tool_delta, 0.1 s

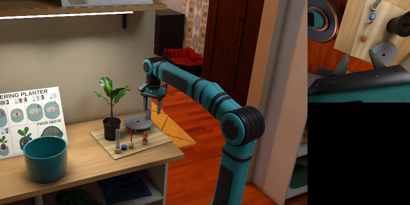R 22 724 1459, -1 100 -1, -90 0 43, 60. Camera 1779, 2 42 91, 100 -4 0

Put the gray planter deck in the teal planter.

R434522519500499526500
